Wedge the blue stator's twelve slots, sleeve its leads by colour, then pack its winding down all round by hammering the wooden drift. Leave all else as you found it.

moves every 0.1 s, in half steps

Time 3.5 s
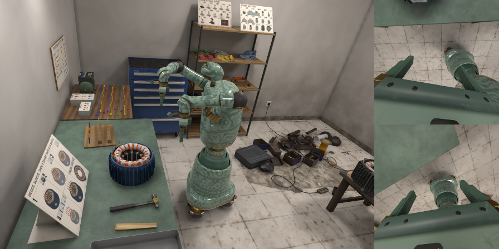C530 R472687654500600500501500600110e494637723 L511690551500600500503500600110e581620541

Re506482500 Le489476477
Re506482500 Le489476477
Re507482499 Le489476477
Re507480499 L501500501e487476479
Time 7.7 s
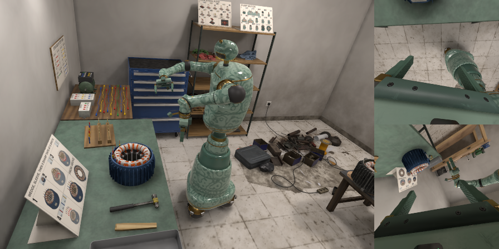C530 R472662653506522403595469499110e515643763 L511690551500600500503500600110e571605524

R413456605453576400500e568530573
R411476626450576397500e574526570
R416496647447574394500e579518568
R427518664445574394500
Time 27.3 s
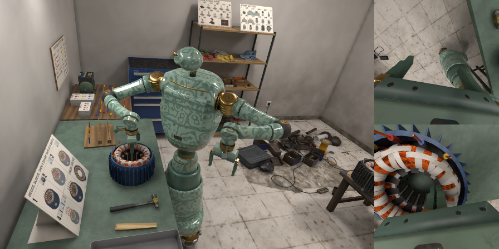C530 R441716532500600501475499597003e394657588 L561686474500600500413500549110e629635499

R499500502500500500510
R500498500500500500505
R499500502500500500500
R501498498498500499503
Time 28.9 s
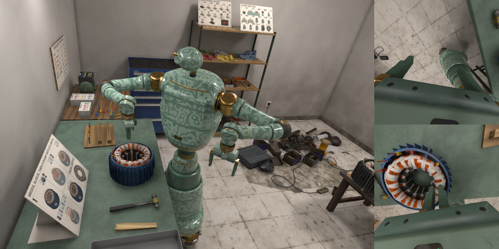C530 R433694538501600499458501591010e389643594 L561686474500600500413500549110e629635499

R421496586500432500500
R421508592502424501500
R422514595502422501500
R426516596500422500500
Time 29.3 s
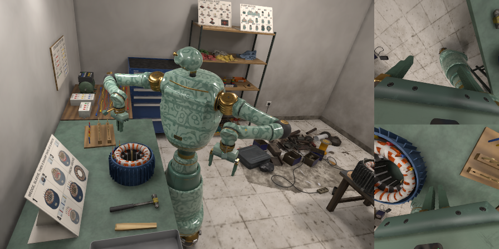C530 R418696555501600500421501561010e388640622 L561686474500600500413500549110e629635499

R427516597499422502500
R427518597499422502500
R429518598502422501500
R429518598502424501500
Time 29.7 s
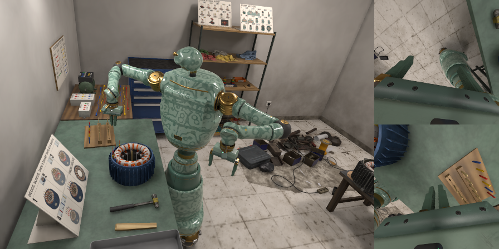C530 R401700579501600500400501501010e396629647 L561685474500600500413500549110e629635499

R430520596499430502500
R437536586499446502500
R449552572499466502500
R467562545500484500500
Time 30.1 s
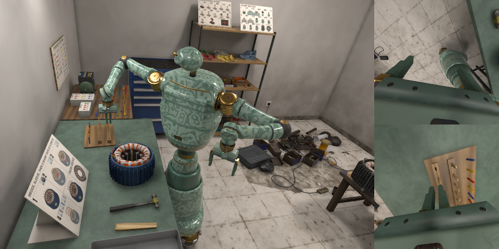C530 R388709596500600499405500468010e404620659 L561685474500600500413500549110e629635499

R485560520500494500500
R497540503
hold
R502500501
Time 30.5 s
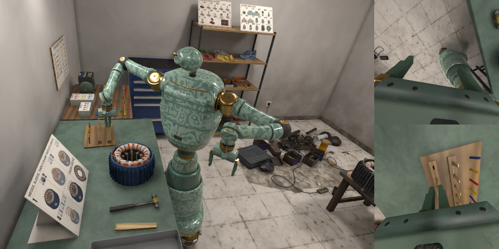C530 R387716597500600499406500466010e403622657 L561685474500600500413500549110e629635499

hold
hold
hold
R500508500502500501504
R502518501504500502500
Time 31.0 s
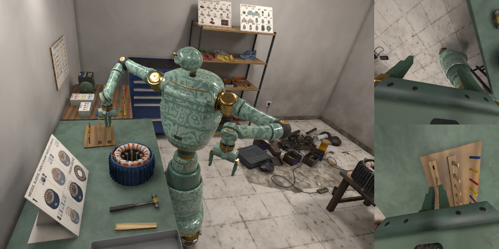C530 R387716597500600499406500467011e402622657 L561685474500600500413500549110e629635499

R500526500
R500526500
R500518500
hold
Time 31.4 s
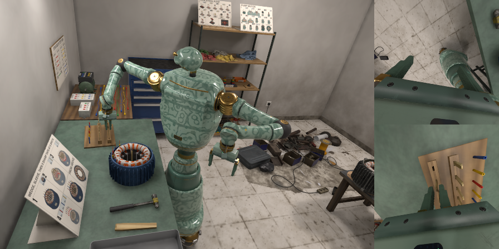C530 R387722597500600501406500467014e401624654 L561685474500600500413500549110e629635499

hold
hold
hold
R500498500500500500486
hold
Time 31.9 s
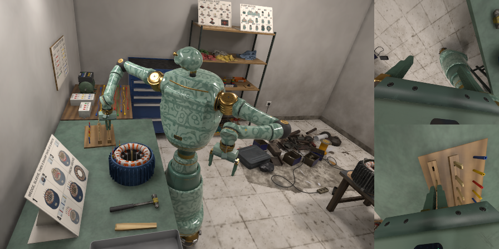C530 R387722597500600501406500467006e401624654 L561685474500600500413500549110e629635499

hold
hold
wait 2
R501488503
R501476503
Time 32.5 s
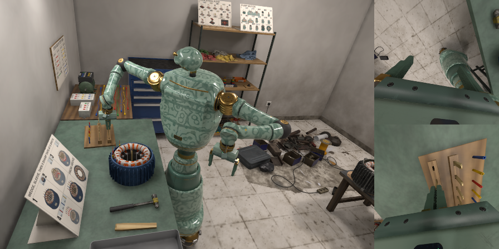C530 R387720597500600501406500466003e401624655 L561685474500600500413500549110e629635499

R500460500
R501446498
R508426492500502500500e519484521
R515412480500506500500e517486521
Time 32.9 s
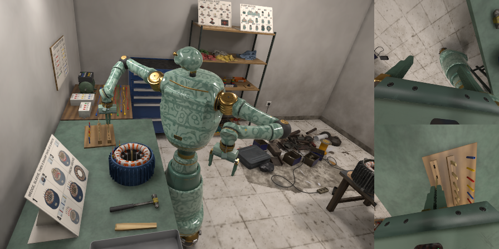C530 R388710596499600501406500467003e404620659 L561685474500600500413500549110e629635499

R532414457500516500500e501496503
R548426434501528498500
R560440417501540498500
R566452409501546498500
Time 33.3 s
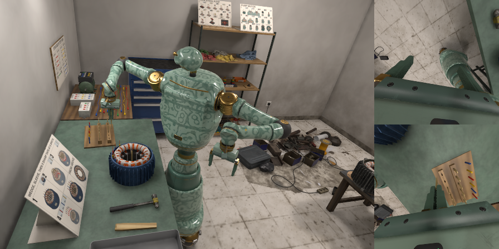C530 R399692582499600501400499490003e401622655 L561686474500600500413500549110e629635499

R568458408501548498500
R568458408500550500500
R569458406498550499500
R570460404498550499500e464550367
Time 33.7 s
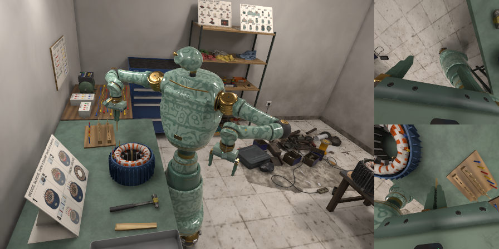C530 R413683562500600500404500526003e390636633 L561685474500600500413500549110e629635499

R568462403498550499500
R568466403500548500500
R566476402500548500500
R565488402498546499500
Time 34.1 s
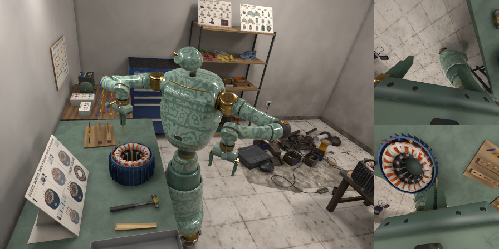C530 R426677543500600501416499555003e387638603 L561685474500600500413500549110e629635499

R555516413496538498500
R543544431498526499500
R523568462498514499500e518554464
R507582488
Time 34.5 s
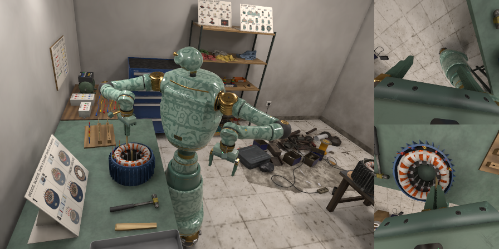C530 R435687528500600501429500571003e391642586 L561686474500600500413500549110e629635499

R500570500498502499500
R498546504
R499530502
R499526502
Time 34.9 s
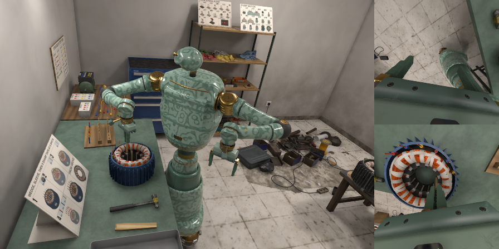C530 R435696529500600500430500571003e393651587 L561685474500600500413500549110e629635499

R499516502
hold
hold
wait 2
R501504503
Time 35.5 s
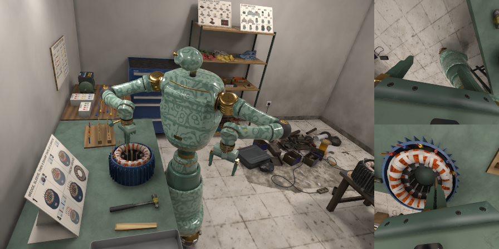C530 R435698529500600500430500571003e393652588 L561686474500600500413500549110e629635499

R503508503500502500500
R501508503
R500508500
R500512500
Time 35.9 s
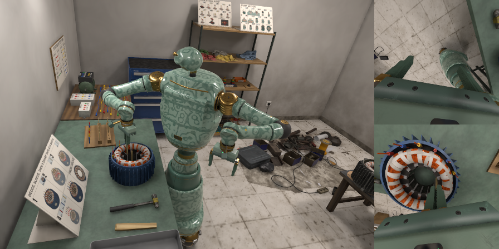C530 R435700529500600500430500572003e393653588 L561686474500600500413500549110e629635499

R499514502
R499510502
hold
hold
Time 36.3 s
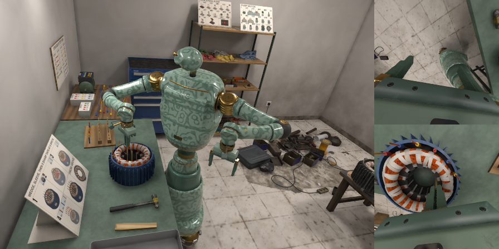C530 R435702529500600500430500572003e393654589 L561686474500600500413500549110e629635499

hold
R500528500
R500556500499500497500e511544514
R499564502e514548517
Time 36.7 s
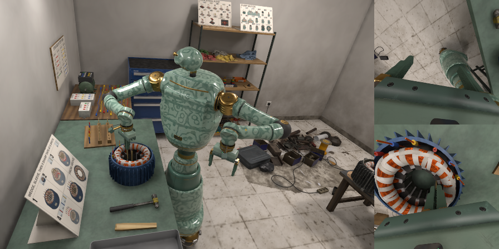C530 R435710529502600500430501572003e395659590 L561686474500600500413500549110e629635499

R499554502e514538513
R499532502500500500500
R500512500
hold
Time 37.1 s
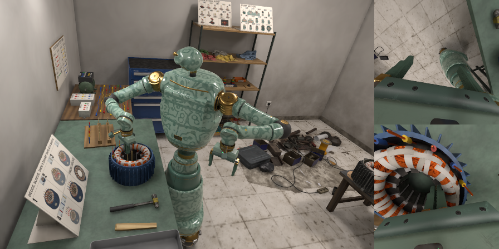C530 R435716529502600500430501572003e396664592 L561686474500600500413500549110e629635499

hold
R499498502500500500510
R500498500500500500505
hold
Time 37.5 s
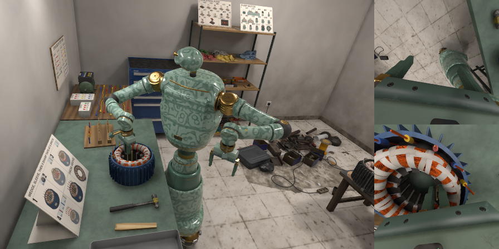C530 R435716529502600501430501572007e396664591 L561686474500600500413500549110e629635499

hold
hold
hold
hold
hold
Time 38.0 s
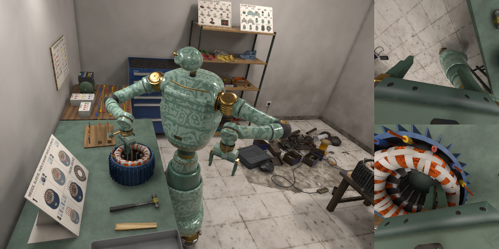C530 R435716529502600500430501572007e396664592 L561686474500600500413500549110e629635499

R500478500
R503454499
R503426499
R499410506500498500500
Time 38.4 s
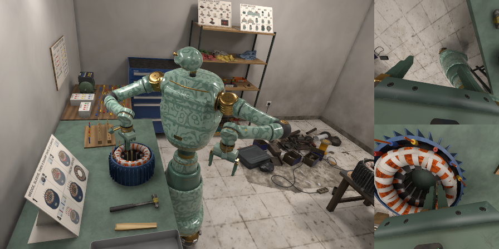C530 R435709529502600500430501572007e394658590 L561686474500600500413500549110e629635499

R488420528500492500500
R474444554500484500500
R457472579500472500500
R445494596502462501500e482486617
